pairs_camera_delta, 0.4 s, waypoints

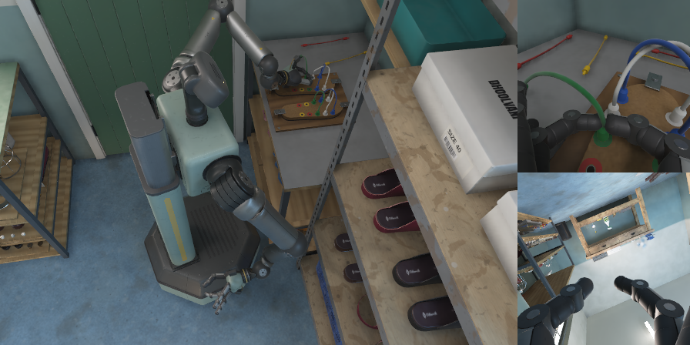R -209 477 1677, -94 30 -15, 31 61 -73, 22, tips 0 -21 145, 23 103 129, 0 19 147, -23 103 129. L 215 -426 1773, 74 -25 62, 58 71 -41, 0, tips 0 10 126, 23 -86 142, 0 -8 128, -23 -81 144. Base. Camera 2089, 4 -54 -84

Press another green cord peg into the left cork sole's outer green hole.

R: position x=+0 y=+0 z=+0 thumb thumb_x=+0 thumb_y=+0 thumb_z=+0 index index_x=+0 index_y=+0 index_z=+0 middle middle_x=+0 middle_y=+0 middle_z=+0 ring ring_x=+0 ring_y=+0 ring_z=+0 | L: position x=-1 y=+10 z=+15 rotation rx=-0.1 ry=-0.4 rz=+0.3 grip=-1 thumb thumb_x=+0 thumb_y=-22 thumb_z=-16 index index_x=+0 index_y=+0 index_z=+0 middle middle_x=+0 middle_y=+33 middle_z=-29 ring ring_x=+0 ring_y=+3 ring_z=+1
